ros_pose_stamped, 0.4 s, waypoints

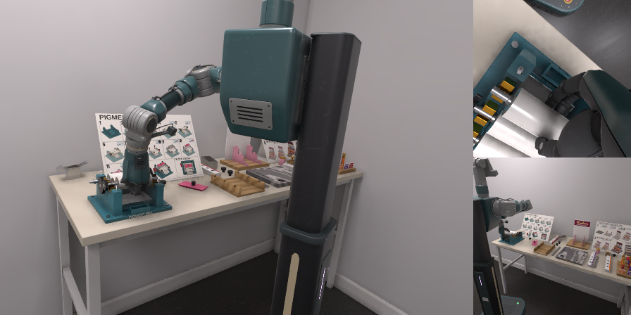R 451 72 898, 75 -24 -61, -59 18 -79, 33, tips 15 23 124, 23 72 125, 6 71 126, -10 43 56, -22 42 51. Base. Camera -265 636 1213, 51 -83 -24, -84 -54 9
pose: {position: {x: 0.4510, y: 0.0722, z: 0.8982}, orientation: {x: -0.534, y: 0.723, z: -0.355, w: 0.259}}
gripper: {position: 0.0334}
thumb: {thumb_x: 0.0150, thumb_y: 0.0231, thumb_z: 0.1242}
index: {index_x: 0.0234, index_y: 0.0716, index_z: 0.1253}
middle: {middle_x: 0.0058, middle_y: 0.0715, middle_z: 0.1258}
ring: {ring_x: -0.0104, ring_y: 0.0430, ring_z: 0.0556}
little: {little_x: -0.0219, little_y: 0.0415, little_z: 0.0508}
base: {forward: 0.0000, left: 0.0000, turn_left: 0.000}

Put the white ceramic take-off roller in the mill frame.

pose: {position: {x: 0.4503, y: 0.0727, z: 0.8864}, orientation: {x: -0.534, y: 0.722, z: -0.355, w: 0.260}}
gripper: {position: 0.0186}
thumb: {thumb_x: 0.0181, thumb_y: 0.0555, thumb_z: 0.1123}
index: {index_x: 0.0218, index_y: 0.0541, index_z: 0.1203}
middle: {middle_x: 0.0056, middle_y: 0.0534, middle_z: 0.1183}
ring: {ring_x: -0.0107, ring_y: 0.0433, ring_z: 0.0554}
little: {little_x: -0.0215, little_y: 0.0415, little_z: 0.0508}
